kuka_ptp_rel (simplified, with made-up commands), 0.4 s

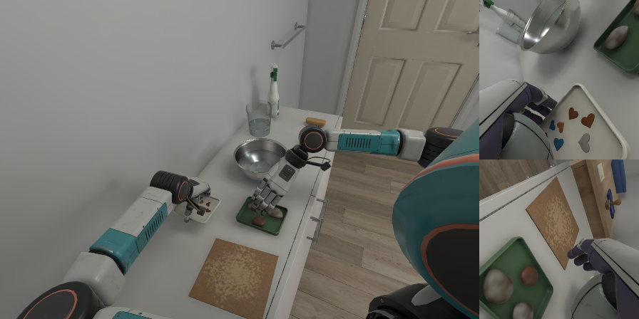R joints 78 29 -81 92 102 -57 -90, 523 58 98, 43 29 -86, -67 73 -9, 93, tips 15 -28 114, 21 119 108, 4 122 112, -13 122 109, -29 116 87. L joints 78 63 -84 97 76 -44 -12, 589 280 76, 15 16 -98, -71 71 1, 93, tips 15 11 121, 21 -104 119, 4 -104 123, -12 -99 119, -28 -97 100. Torso joints 368. Camera 40 281 688, 74 -21 -64, -32 -95 -7

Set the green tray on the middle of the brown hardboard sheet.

R: PTP_REL {A1 -1.69, A2 -4.39, A3 -0.48, A4 -6.65, A5 4.40, A6 -1.34, A7 -4.17}
L: PTP_REL {A1 -0.01, A2 -0.08, A3 0.00, A4 -0.18, A5 0.09, A6 0.02, A7 -0.13}
L: GRIP(85.3)
